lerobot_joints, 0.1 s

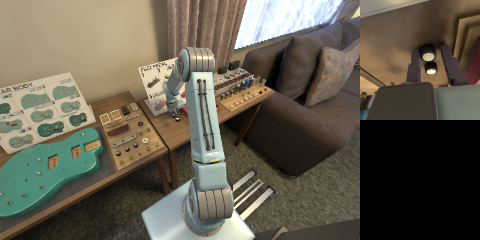R joints 26 43 12 101 -25 44 -18, 562 -155 815, -1 1 -100, 1 -100 -1, 32. Torso joints 459. Camera 7 142 1447, 58 -37 -73, -54 -84 0
{"j1.pos": 25.8, "j2.pos": 43.2, "j3.pos": 12.4, "j4.pos": 100.7, "j5.pos": -24.9, "j6.pos": 44.3, "j7.pos": -17.8, "grip.pos": 44, "t1.pos": 459.3}

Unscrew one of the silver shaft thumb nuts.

{"j1.pos": 25.8, "j2.pos": 42.1, "j3.pos": 12.7, "j4.pos": 100.5, "j5.pos": -24.9, "j6.pos": 45.8, "j7.pos": -18.4, "grip.pos": 44, "t1.pos": 459.4}
